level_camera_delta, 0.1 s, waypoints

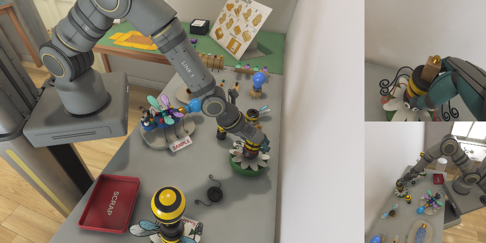R 211 490 410, 25 91 32, 78 0 -62, 45, tips 13 10 104, 20 67 105, 5 68 105. Base. Camera 594, -1 70 72, 100 2 0

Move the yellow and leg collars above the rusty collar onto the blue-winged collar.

R500420500500500500486t501512498i499493499m500494499 B501500500
